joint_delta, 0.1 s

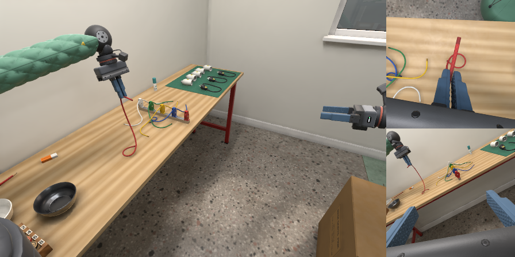R joints 51 36 -38 94 -64 59 -38, 860 -89 1066, 10 97 -20, 96 -15 -24, 110. L joints 86 85 -76 101 -72 96 -83, 638 624 1068, -3 -29 -96, -98 19 -3, 5. Torso joints 630. Camera 139 45 1406, 72 38 -58, 46 -89 0

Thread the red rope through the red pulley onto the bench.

L524478533468517528603496
